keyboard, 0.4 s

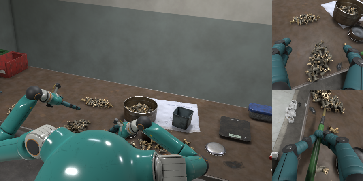R -93 840 1138, -70 61 38, 22 -32 92, 1, tips 0 -10 145, 12 1 144, -12 14 147. L -318 728 1253, 49 57 66, 80 0 -60, 123, tips 0 70 145, 12 -69 147, -12 -70 147. Camera 896, 2 45 89, 100 -5 0

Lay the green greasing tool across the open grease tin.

R> d50 r32 w42 e9 x1 thumb 0 5 -2 index 0 -3 -2 middle 0 -3 -2 L> x1
